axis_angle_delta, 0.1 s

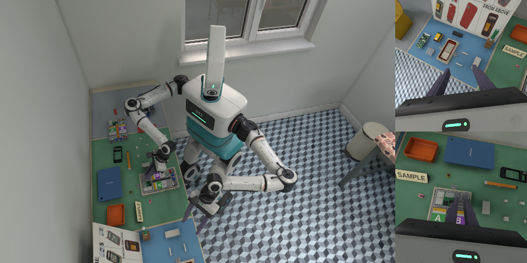R 477 -64 865, 44 -25 -86, -50 -87 0, 17. L 528 336 983, 50 3 -87, 7 -100 0, 70. Base. Camera 824 588 2122, -48 -42 -77, -70 71 5

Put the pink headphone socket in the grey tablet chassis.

right position: 1.1 1.7 1.3; rotation: 0.35 0.46 -0.82 2.4; gripper: 3.2
left position: 0.0 0.0 0.0
base: 0.0 0.0 0.0
